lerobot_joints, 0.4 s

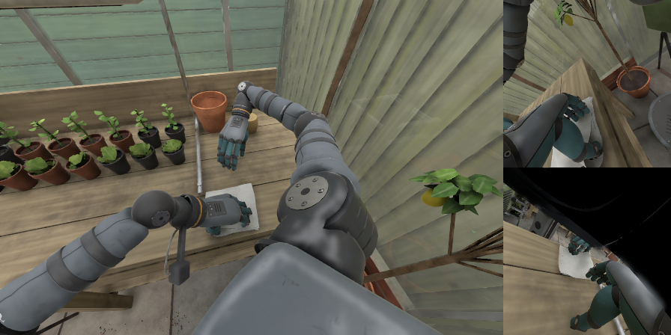R joints 46 70 -40 63 126 -114 -107, 333 -369 53, -8 30 -95, -25 92 31, 80, tips 15 -1 125, 21 94 126, 4 94 125, -13 95 122, -28 96 107. L joints 77 0 -91 101 92 -55 -33, 230 -180 17, 5 -8 -100, 62 79 -3, 57, tips 15 -12 124, 21 -84 125, 4 -85 125, -13 -82 122, -28 -84 109. Torso joints 689. Camera 94 -68 466, 33 -55 -77, -85 -52 0
{"right_j1.pos": 46.0, "right_j2.pos": 70.5, "right_j3.pos": -39.5, "right_j4.pos": 62.6, "right_j5.pos": 125.7, "right_j6.pos": -114.3, "right_j7.pos": -107.2, "right_grip.pos": 83, "right_thumb_x.pos": 15.1, "right_thumb_y.pos": -0.8, "right_thumb_z.pos": 124.8, "right_index_x.pos": 20.7, "right_index_y.pos": 93.9, "right_index_z.pos": 125.5, "right_middle_x.pos": 4.2, "right_middle_y.pos": 94.1, "right_middle_z.pos": 125.0, "right_ring_x.pos": -12.7, "right_ring_y.pos": 94.7, "right_ring_z.pos": 121.9, "right_little_x.pos": -28.2, "right_little_y.pos": 95.7, "right_little_z.pos": 106.8, "left_j1.pos": 76.9, "left_j2.pos": 0.0, "left_j3.pos": -91.0, "left_j4.pos": 101.3, "left_j5.pos": 92.1, "left_j6.pos": -55.3, "left_j7.pos": -33.2, "left_grip.pos": 60, "left_thumb_x.pos": 15.5, "left_thumb_y.pos": -12.1, "left_thumb_z.pos": 123.7, "left_index_x.pos": 21.0, "left_index_y.pos": -83.8, "left_index_z.pos": 124.8, "left_middle_x.pos": 4.0, "left_middle_y.pos": -84.7, "left_middle_z.pos": 124.9, "left_ring_x.pos": -12.8, "left_ring_y.pos": -81.7, "left_ring_z.pos": 121.8, "left_little_x.pos": -28.0, "left_little_y.pos": -83.9, "left_little_z.pos": 109.4, "t1.pos": 689.0}

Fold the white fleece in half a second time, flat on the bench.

{"right_j1.pos": 46.1, "right_j2.pos": 70.4, "right_j3.pos": -39.5, "right_j4.pos": 62.7, "right_j5.pos": 125.7, "right_j6.pos": -114.3, "right_j7.pos": -107.0, "right_grip.pos": 83, "right_thumb_x.pos": 15.2, "right_thumb_y.pos": -0.7, "right_thumb_z.pos": 124.8, "right_index_x.pos": 20.7, "right_index_y.pos": 94.1, "right_index_z.pos": 125.5, "right_middle_x.pos": 4.3, "right_middle_y.pos": 94.3, "right_middle_z.pos": 125.0, "right_ring_x.pos": -12.7, "right_ring_y.pos": 94.9, "right_ring_z.pos": 121.9, "right_little_x.pos": -28.2, "right_little_y.pos": 96.0, "right_little_z.pos": 106.9, "left_j1.pos": 76.8, "left_j2.pos": -0.6, "left_j3.pos": -91.5, "left_j4.pos": 101.0, "left_j5.pos": 91.0, "left_j6.pos": -55.0, "left_j7.pos": -32.2, "left_grip.pos": 88, "left_thumb_x.pos": 14.3, "left_thumb_y.pos": 5.2, "left_thumb_z.pos": 123.2, "left_index_x.pos": 21.0, "left_index_y.pos": -96.9, "left_index_z.pos": 124.8, "left_middle_x.pos": 3.9, "left_middle_y.pos": -94.8, "left_middle_z.pos": 124.4, "left_ring_x.pos": -12.8, "left_ring_y.pos": -89.7, "left_ring_z.pos": 121.8, "left_little_x.pos": -27.3, "left_little_y.pos": -91.0, "left_little_z.pos": 108.4, "t1.pos": 688.7}
